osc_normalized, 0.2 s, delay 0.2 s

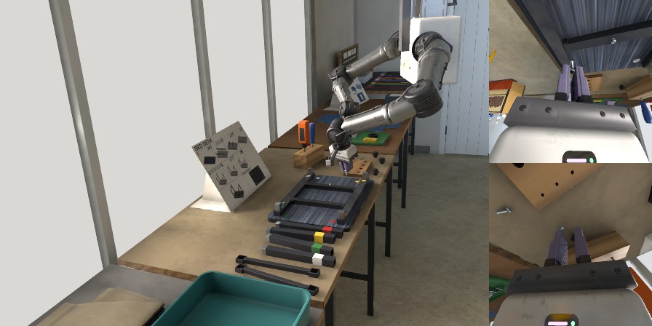R 366 -16 99, 17 17 -97, 57 78 24, 16. L 395 402 131, -22 -25 -94, 70 -71 3, 7. Base. Camera 565 2134 754, 13 -94 -32, -99 -11 -8

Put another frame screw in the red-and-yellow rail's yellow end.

[0.049, -0.053, -0.077, -0.044, 0.110, -0.386, 0.66, 0.031, 0.324, -0.064, 0.102, -0.102, -0.027, 1.00, 0.000, 0.000, 0.000]
